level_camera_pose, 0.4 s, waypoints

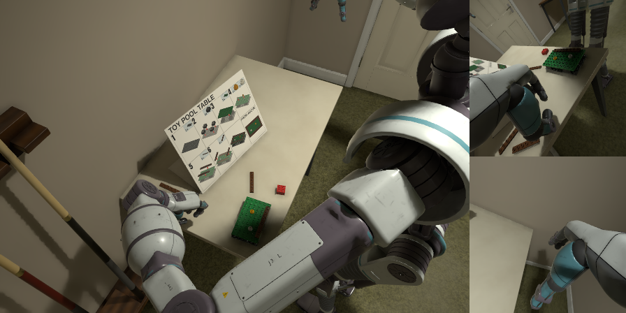R 385 754 1325, 0 100 0, -77 0 64, 119, tips 21 -14 152, 30 130 154, 6 130 155. L -156 1052 533, 1 100 1, -83 1 -56, 11, tips 24 -36 133, 26 -80 135, 8 -55 93. Camera 1866, 0 80 61, 100 0 0
R596688581500600500423500564119t500500500i500500500m500500500 L461763383501600501417501444011t500500500i500500500m500500500

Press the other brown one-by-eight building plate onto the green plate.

R596689581 L439767391500600501443501418010
